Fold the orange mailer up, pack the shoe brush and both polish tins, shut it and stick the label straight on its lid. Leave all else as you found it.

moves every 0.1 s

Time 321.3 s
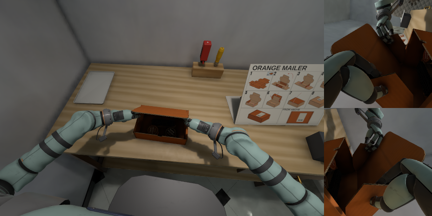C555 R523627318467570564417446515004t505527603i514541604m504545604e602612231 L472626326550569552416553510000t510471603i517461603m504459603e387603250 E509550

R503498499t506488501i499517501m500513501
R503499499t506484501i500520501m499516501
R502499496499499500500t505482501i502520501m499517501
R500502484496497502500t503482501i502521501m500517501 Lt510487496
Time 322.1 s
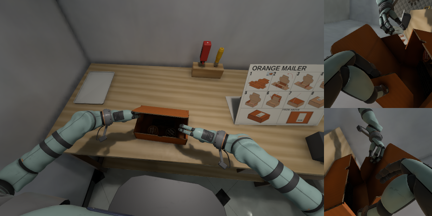C555 R524629306457576549419444516062t513502605i517576605m503576605e610605229 L472626326549569552416553510000t511471603i518461604m503458603e387603250 E509550

R539491493491499502500i501500500
R536478500492504500500
R524466506492507499500
R513458512493509498500
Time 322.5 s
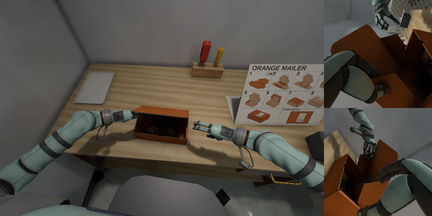C555 R537621306458581540420446527062t513502605i518576605m503576605e622591229 L472626326549569552416553510000t512471603i518461604m503458603e386603250 E509550

R504453515493510498500e511476519
R497454520492512499500e500493523
R492459525492514499500e491504532 Lt509488497i499510495m501506497
R482467529491515499500e480513544
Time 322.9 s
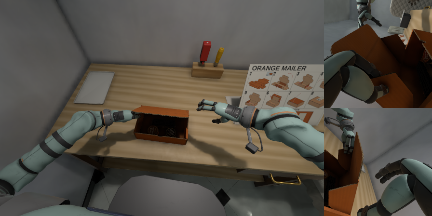C555 R537603314467587537425452546062t513502605i518576605m503576605e623586240 L472626326549569552416553510000t512471603i517461604m504458603e387603250 E509550

R470475530491515499500
R460486525492514500500
R453494519493514500500
R450498515494513500500
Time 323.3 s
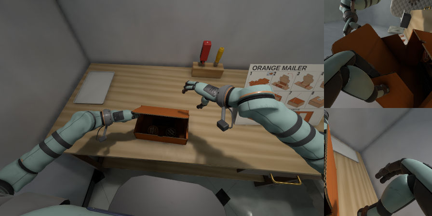C555 R522596326476591532437460567062t513502605i518576605m503576605e607593262 L472626326550569552416553509000t512471604i516461604m505458603e386603250 E509550

R448499511494511500500
R448499507496509500500
R449499503497507499500
R459501497498505499500
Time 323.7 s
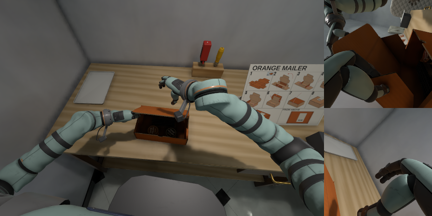C555 R500596330481594529448465578062t513502605i518576605m503576605e584596277 L472626326550570552416553509000t512471604i516461604m505458603e387603250 E509550

R471503492499504500500 Lt508488496m499507496
R484507488
R495509488500501500500
R500505492
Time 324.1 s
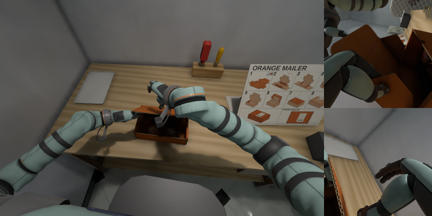C555 R492599326482594529451466580062t513502605i518576605m503576605e575600277 L473626326549569552416553510000t512471604i516461604m503458603e387603250 E509550

R500501497 Lt507488496m501504497
hold
Lm501506496
hold
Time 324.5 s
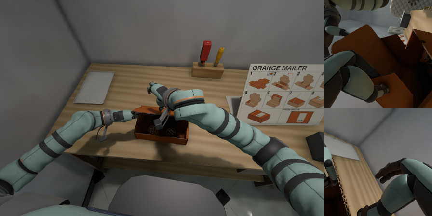C555 R492599326482594529451466580062t513502605i518576605m503576605e575600277 L472626326549569552416553510000t512471604i516461604m503458603e387603250 E509550

Lt506489496
R501499499 Lt503495499i501505498m501503499
R501500498 L500500500t501500500i500499500m500499500
L499500500t500501500
R501499498 L499500500t500501500i499498500m500498500
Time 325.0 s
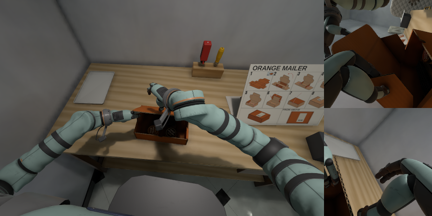C555 R492600325482594529451466580062t513502605i518576605m503576605e575600277 L472626326550570552416553509003t512473604i516459604m503456604e387603250 E509550

R501499498 L499500500t501502500i500498500m500498500
R501500497 L499500499t501503500i499497500m500497500
R501500497 L498499499t501510500i500486501m500488500
R501500497 L498498499t502516500i501481501m500485501
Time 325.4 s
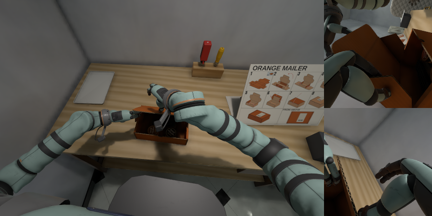C555 R492600324482594529451466580061t512503605i518576605m503576605e575600276 L471626326550570552416553509018t512480604i515451604m503448604e387603249 E509550

L499498499i502483501m500486501
R501500497 L499499499t500505500m500491501
R501500497500499500500t501498500 L497502491498501500500t500498500i501496500
L496506478494503499500i501498500m500497500
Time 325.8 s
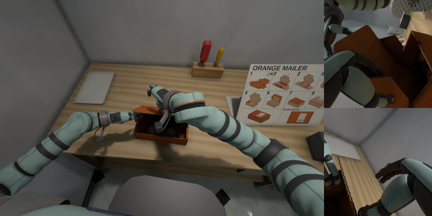C555 R492600324482594529450466580060t513504605i518576605m503576605e575601276 L469627323551571549416554509038t513487604i517437605m503437605e386603248 E509550

R501499497t501497499 L495509470491506498500
R500500497 L495510469489507498500t500498500m501500500
R500500497 L494507478488505497500
Rt500497500 L493502490486502495500m500501500
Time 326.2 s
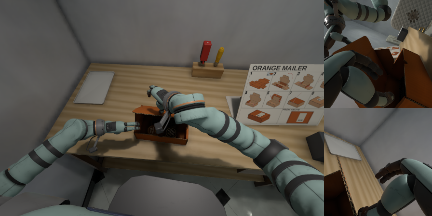C555 R492601323482594529450466580061t513503604i518576605m503576605e576601276 L467631312557575533419559505036t513485604i518437605m504436605e383601242 E509550

R501500498 L490500499485499493500
Rt500497500 L485499504485496492500
R501500497 L481498506486494492500
L478498508486494492500
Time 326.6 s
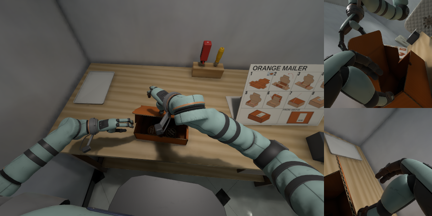C555 R492601323482594529450466580061t513502604i518576605m503576605e576601275 L460631314565574520427567486036t513485604i518437605m503437605e382600241 E509550

L482498506490496494500
L493498502496498497500
L500498500
L501498499500500500500
R501499498
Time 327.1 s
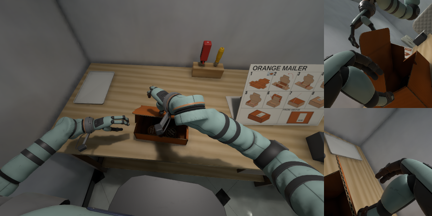C555 R492601323482594529450466580062t513502604i518576605m503576605e576601275 L456631315567572516431569479036t513485604i518437605m503437605e382599241 E509550

R501499498
Rt501497500 L501499499
hold
L502499499
Le498498503
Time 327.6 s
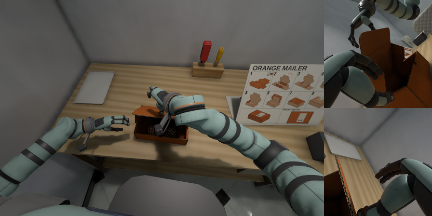C555 R492601323482594529450466580062t513501605i518576605m503576605e576602275 L457631315567572516431569480036t513485604i518437605m503437605e382599241 E509550

Rt500498500
hold
hold
L500499500493498497500t499497500i500503500m500503500e506506498
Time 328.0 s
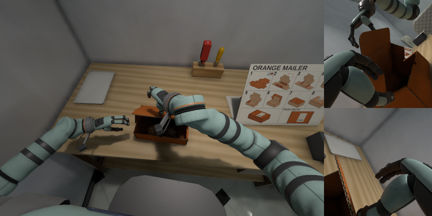C556 R492601322482594529450466580062t513501605i518576605m503576605e576602275 L457631315568572516431569478035t513485604i518437605m503437605e382599242 E509550

Rt500499500 L500500501486495493500t499496500i500505500m500504500e512513495
L500500502484494492500m500504500e512513495
L500501502484495492500t500497500i500504500m500504500e511512496
L499501501484495491500t500497500i500504500m500504500
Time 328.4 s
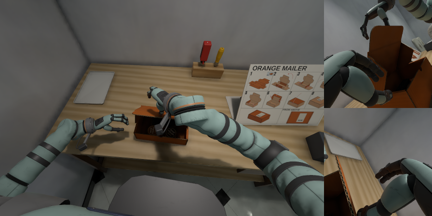C555 R492602323482594529450466580062t513502605i518576605m503576605e576602275 L456632316576565504443569456026t513481604i518442605m503442605e386604240 E509550

L500501501484495491500t500497500i500504500m500504500e510510495
L500501501484494492500t500497500i500504500m500504500e511511494
Rt500499499 L500500501485494492500t500497500i500504500m500504500e511510494
L500501501485495492500t500497500i500504500m500504500e510508495
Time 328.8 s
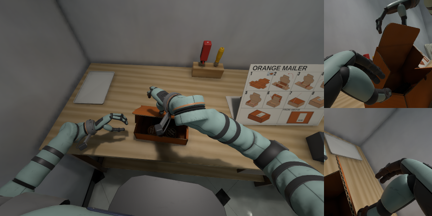C555 R492601323482594529450466580062t512502604i518576605m503576605e576602275 L456633317583555496456563436018t513477604i518447605m503447605e390608237 E509550

L500501501484495492500t500497500i500505500m500504500
L500501501484495492500t500497500i500505500m500504500e508507495
Rt501498500 L500501501484494492500t500497500i500505500m500504500
L501502500484494492500t500497500i500505500m500504500
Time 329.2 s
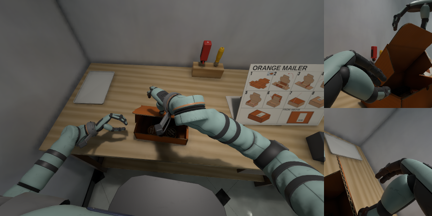C555 R492601323482594529450466580062t512502604i518576605m503576605e576602275 L456633317590543491469549419009t513474604i518453605m503452605e393610235 E509550

L501502500484495492500t500496500i500505500m500505500e506503495
L502502500484495493500t500496500i500505500m500505500e508505495
L504502500483495494500t500496500m500505500
L506502500483495495500t500496500m500503500
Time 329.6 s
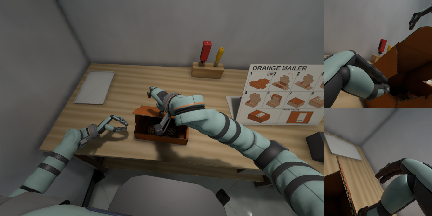C555 R492602323482594529450466580062t512502604i518576605m503576605e576602275 L457635318595530489480529406000t513470604i518458606m503457605e395611233 E509550

L508502499483495495500t500496500
L509503499483495495500t500496500
L511503498483495495500t500496500
Rt501498501 L521503497487496496500
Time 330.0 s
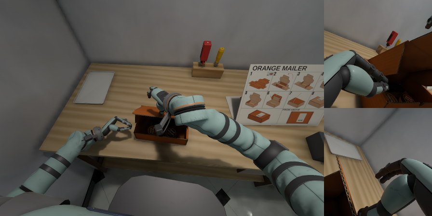C555 R492602323482594529450466580062t512502604i518576605m503576605e576602275 L462636317597520489488505401000t513467605i518458606m503458605e393610233 E509550

L528504495492498497500t500495498i499504498m500502499
L520501496496499499500t500495498
L507499498t500497499i500504499
Li500503499m500501500
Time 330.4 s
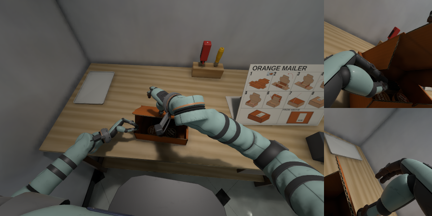C555 R492601323482594529450466580062t513502605i518576605m503576605e576602275 L469637317598518490490500401000t512466604i518458605m503459605e394611234 E509550

Rt501498499 Lt501497499
hold
Rt501499499
R501499498 L502500498
R501500497 L503503497500499500500
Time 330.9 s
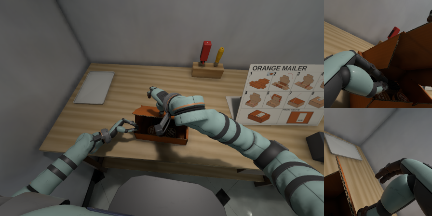C555 R492602322482594529450466580062t513502604i518576605m503576605e576602275 L469638316598518490490500401000t512466604i518458605m503459605e394611234 E509550

R501501496 L503505497
R500501496500501500500 L502505498
R500500497 L501504499
hold
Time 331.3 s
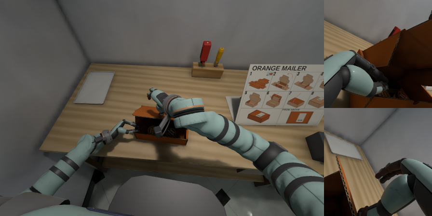C555 R491602322482594529451466580061t513502604i518576605m503576605e575602275 L469639317598518491491501400000t513466604i518458605m504460605e396612234 E509550

R500503495t501498500
R500510488501501501500
R499515483502502501500
R499517483502501501500
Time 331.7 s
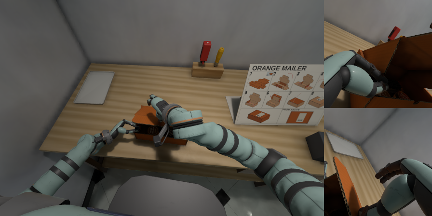C555 R491607317482593531452464580059t512504604i518576605m503576605e576606271 L469639317598518491491501400000t512466604i517459605m504460605e396612234 E509550

R499520486502501501500
R500523492501502501500t502494500
R501525498501504501500
R502526502502505501500t502493500 Lt501496499
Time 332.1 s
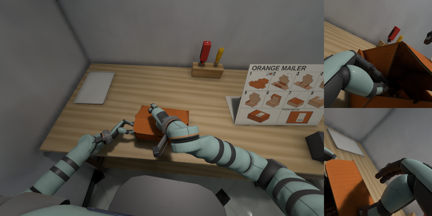C555 R491617315482592534456462582059t512505605i518576605m503576605e577611264 L469640317598518491490501400000t512467604i517460604m504459605e396613234 E509550

R503524507503507501500 Li501500500
R504520513505508502500t502493500
R505516518505509502500
R506512521504511502500t499500500e494503497
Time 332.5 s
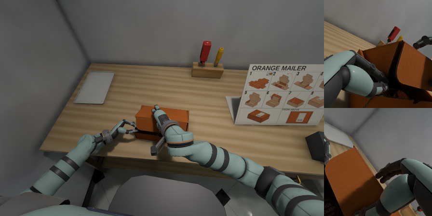C555 R493624320485590540468457584068t515496604i518576605m503576605e576614260 L469639317598518491490501400000t512467604i518459605m504459605e396613234 E509550

R506507518503509501500t498503500 Lt500497499
R503503510t497505500
R502501504499502500500t497506500
R501500502493503498500t497506500
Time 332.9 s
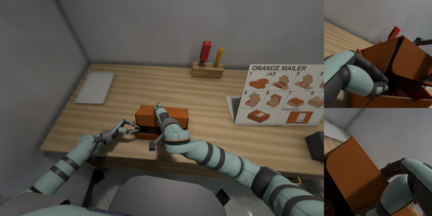C555 R494626323487591540474458587065t515498604i518576605m503576605e574614260 L469639317598518491491501400000t512466604i519459605m504460605e396613234 E509550

R500500501488504497500t497506500
R499500500487504496500t497505500
R500500500487503496500t497505501 Lt501497499
R500500500486503496500
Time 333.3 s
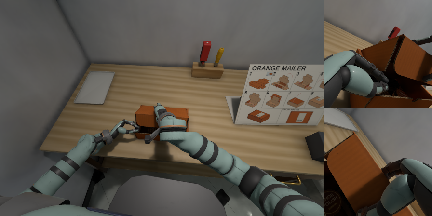C555 R494627323494597522477478595065t513500604i518579605m503577605e566616260 L469639317598518491491501400000t512466604i519459605m504460605e396613234 E509550

R500501500489503497500
Li499502499
Rt499504500i500496501
Rt501508501i500493501m500497500
hold
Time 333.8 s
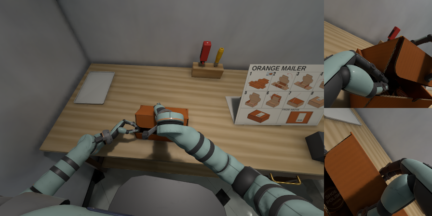C555 R494627323496599515479484596065t512500605i518580605m503578605e561616260 L469639317598518491491501400000t512466604i518459605m504459605e396613234 E509550

hold
L497497500
Rt500506500 L492493500
L486493501
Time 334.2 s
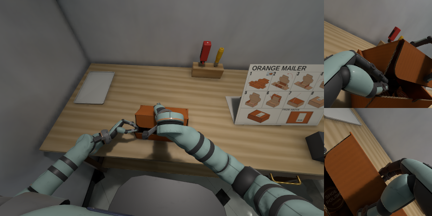C555 R494627323496599515479484596063t513502605i518579605m503577605e561616260 L468638316598518491491500400000t512466604i518459605m503459605e395611234 E509550

L483495502
Rt500507500 L483497501
R501502499 L484497501501500500500
R501505499502499500500 L488495500506501503500
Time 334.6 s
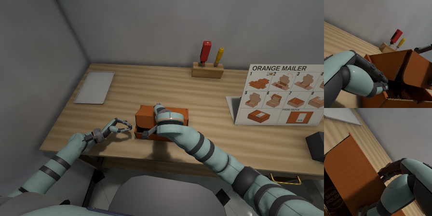C555 R494627322496599515479484596062t513502605i518578605m503576605e561616260 L460637317598518491491500400000t512466604i518458605m503459605e393610233 E509550

R501509498505497501500t499506500 L492493498512501505500
R502510498506497501500 L494492497514502506500
R502511497505499501500t498504500i500497500e514500498 L495492498514502507500
R501511496505499502500t498502500i500498500m500501500 L495492498514502507500
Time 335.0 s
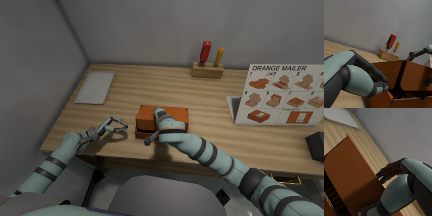C555 R494630322494597523476476594061t513502604i518577605m503576605e566616259 L457635317596528493487519403000t512466604i518458605m503459605e393610230 E509550

R501511496504499501500t498502500i500499500 L494492498514502506500
R501510496503500501500t498502500 L495491498514502506500
R500510495t499502500i500499500 L495491498514502506500
R500510495 L495492498514502506500e500500497
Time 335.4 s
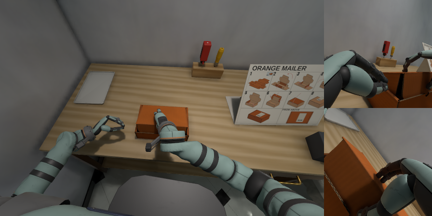C555 R494634320493596529477471593064t512501604i518578605m503577605e569617257 L454632316592539497482537409000t512466604i518458605m503459605e395611228 E509550

R500509495t500501500 L495493497513502506500
R500505496t501500500 L497495498508501504500
Lt501496499i499503499
Rt501500500 L501498499501500500500
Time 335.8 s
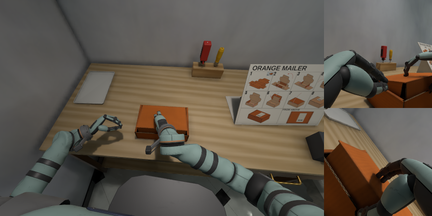C555 R494637319493596528477471593064t513502604i518578605m503578605e569617255 L452630316590544501478547415000t512466604i518458605m503459605e394610227 E509550

hold
Ri500498501 Lt501497499i500503499
Rm501497500
R501499499500500500500
Li500502499
Ri500497500
Rm501497500
Rm501497501
hold
Rm500497501
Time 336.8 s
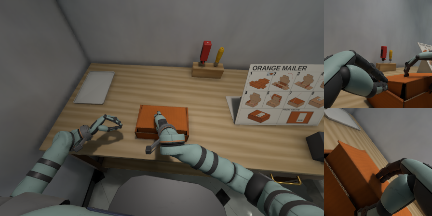C555 R494636319493596529477471593062t513502604i518577605m504577605e569617255 L452630316590544501478548415000t512466604i518458605m503459605e395610227 E509550

R501501498500499500500
R501502498
Ri501498501m500497500 Li499503499
L501498499
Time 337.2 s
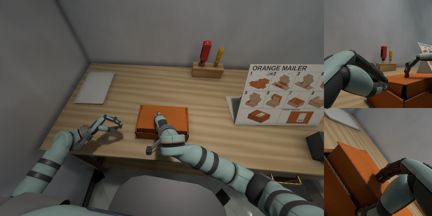C555 R494637319493596529476470593062t513502604i518576606m504577606e570617255 L452630316590544501478548415000t512466604i518458605m503459605e395610227 E509550

hold
Li500503499
hold
Ri500499499m499498499
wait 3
R501499498498499500500
R502498497497499499500t500495500i499506500m500504500 L500498499
